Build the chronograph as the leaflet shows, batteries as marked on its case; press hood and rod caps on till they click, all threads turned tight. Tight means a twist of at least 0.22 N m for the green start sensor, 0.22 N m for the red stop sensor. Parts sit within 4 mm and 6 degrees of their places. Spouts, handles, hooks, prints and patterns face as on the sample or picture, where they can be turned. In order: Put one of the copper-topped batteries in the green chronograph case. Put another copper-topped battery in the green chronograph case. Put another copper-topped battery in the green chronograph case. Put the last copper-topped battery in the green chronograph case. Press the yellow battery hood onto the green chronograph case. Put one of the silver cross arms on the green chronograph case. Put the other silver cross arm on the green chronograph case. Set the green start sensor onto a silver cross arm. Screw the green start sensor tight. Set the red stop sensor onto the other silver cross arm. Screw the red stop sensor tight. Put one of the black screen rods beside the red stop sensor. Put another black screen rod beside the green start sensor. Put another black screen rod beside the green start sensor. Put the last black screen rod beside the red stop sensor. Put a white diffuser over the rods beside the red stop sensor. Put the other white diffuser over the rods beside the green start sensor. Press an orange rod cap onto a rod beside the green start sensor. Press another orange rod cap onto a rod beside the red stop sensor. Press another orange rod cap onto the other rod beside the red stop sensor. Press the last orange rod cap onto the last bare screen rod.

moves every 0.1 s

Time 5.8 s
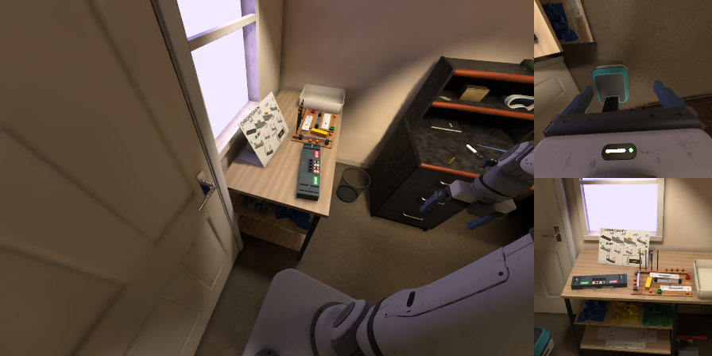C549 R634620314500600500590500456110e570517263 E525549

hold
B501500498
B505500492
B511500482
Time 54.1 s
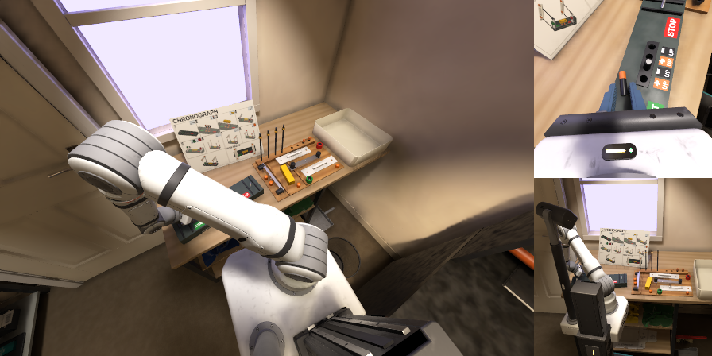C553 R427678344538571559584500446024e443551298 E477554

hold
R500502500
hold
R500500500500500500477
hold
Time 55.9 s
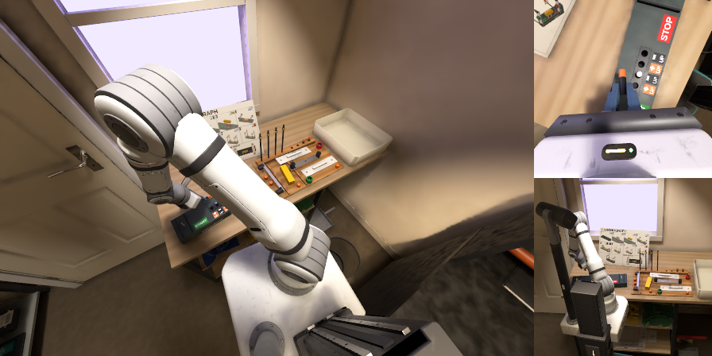C553 R433667346522592534584500445013e462535304 E477554

R509490503484501510500
R509489503485500510500
R509489503485500510500
R510490503484500510500
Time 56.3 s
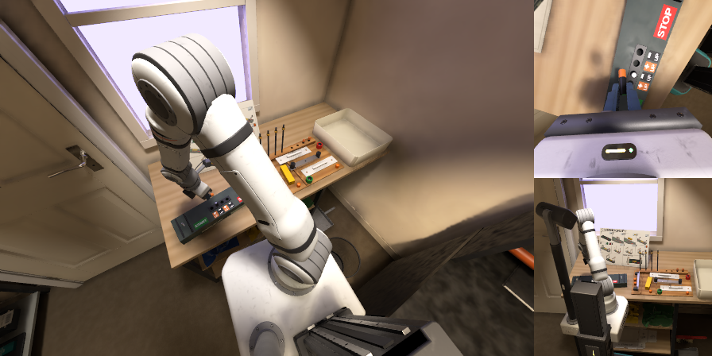C553 R437662347507599512583500444013e474528309 E477554

R510491504484500509500
R510493504485500509500
R510495503485500510500
R511497503484500510500
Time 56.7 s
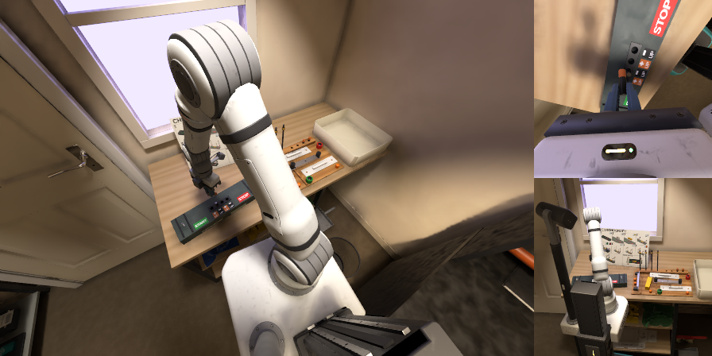C553 R441660349495600492583500444013e483526315 E477554

R511499504484500510500
R511501504484500510500
R512502504485500510500
R512503505485500510500
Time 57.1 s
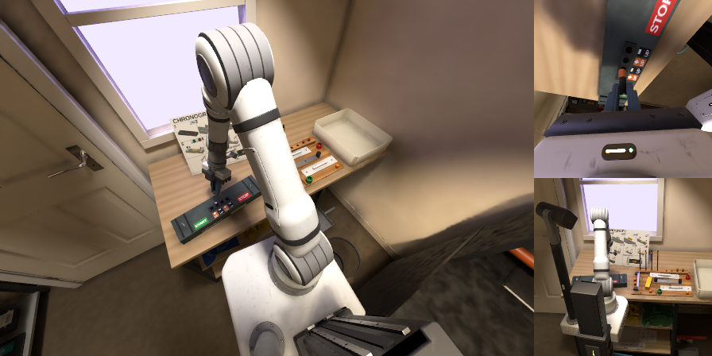C553 R447660351478592467583500444013e488529325 E477554

R512503506484500510500
R513504505484500510500
R513503505485500510500
R512505505487500509500
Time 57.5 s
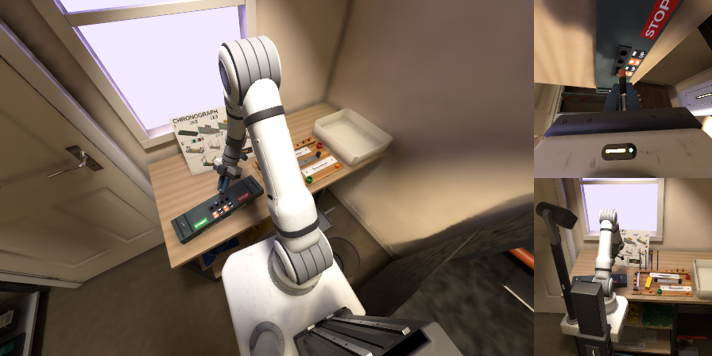C553 R452661353465578448583500444013e492536337 E477554

R509510504489500507500
R506513502493500504500
R502512501497500502500
R500508499
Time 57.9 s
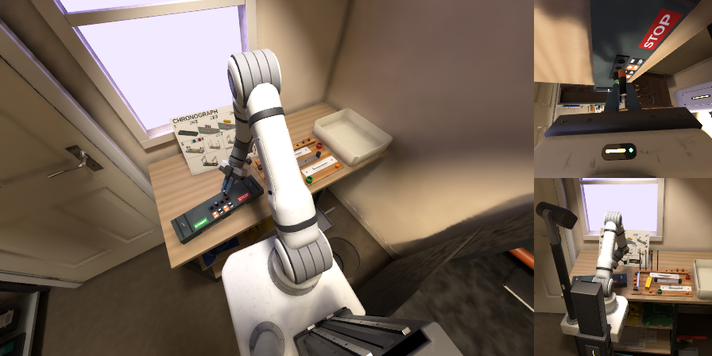C553 R454666354461570441583500444013e493543346 E477554

R500504499
R501502500
hold
R500500500
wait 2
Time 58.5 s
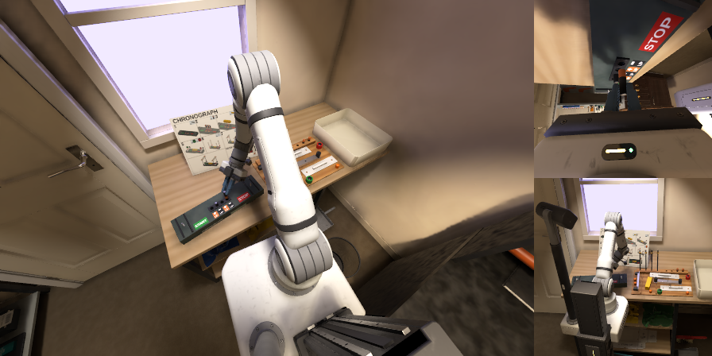C553 R454667354461571441583500444013e493544347 E477554

R500500500
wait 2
R500505500
R500510500
R500512500
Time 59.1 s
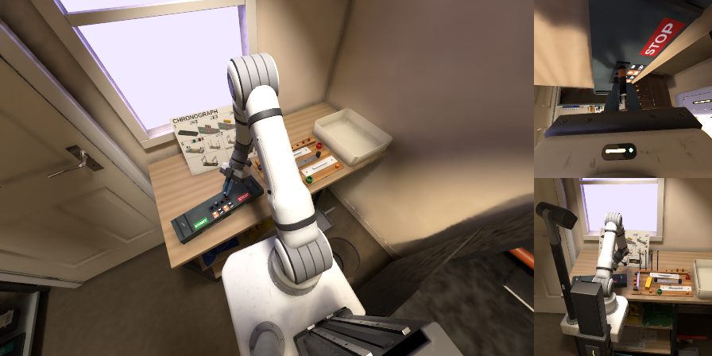C553 R454669354461571441583500444013e493546348 E477554

R500510500
hold
R500501500
hold
hold
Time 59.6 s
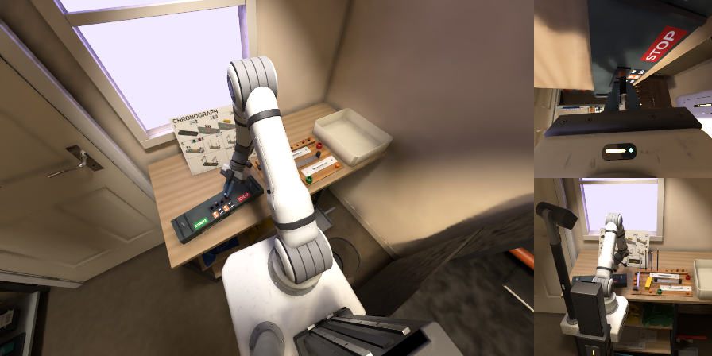C553 R454672354461571441583500444013e492547350 E477554

R500506500
R500511500
R500513500
R500511500500500500510
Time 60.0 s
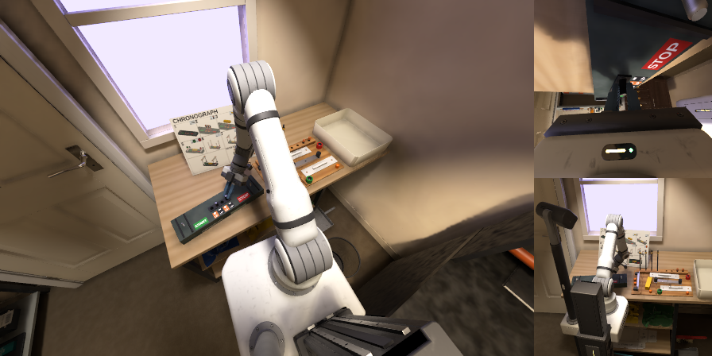C553 R454677354461571441583500444013e491550352 E477554

R500507500
hold
hold
R501498499
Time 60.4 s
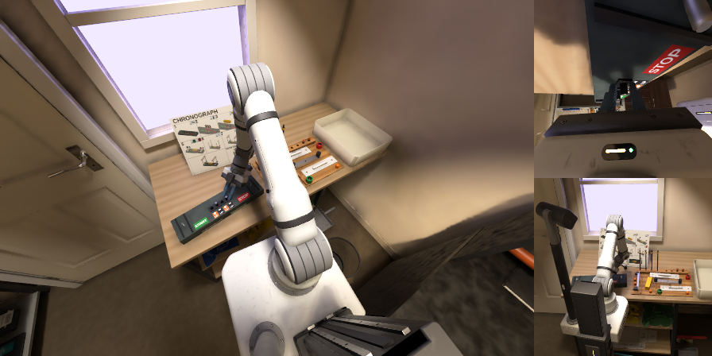C553 R454678354461571441583500444023e491552353 E477554

R501491499
R501483500500500500503
R506476503501500500500
R514473507502499499500
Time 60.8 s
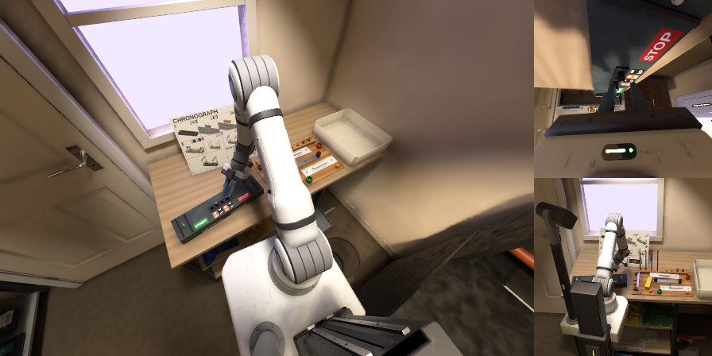C553 R455671354461571442583500444026e493547350 E477554

R528476513504497498500
R540483518506496497500
R547487521507496497500
R549487522508496497500
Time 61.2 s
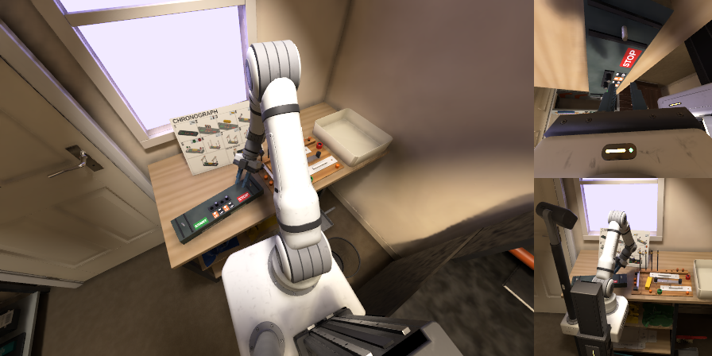C553 R471663361466577446585501448026e503539345 E477554

R550486522508496497500
R550486523508496497500
R550487523508495496500
R549486523508495496500
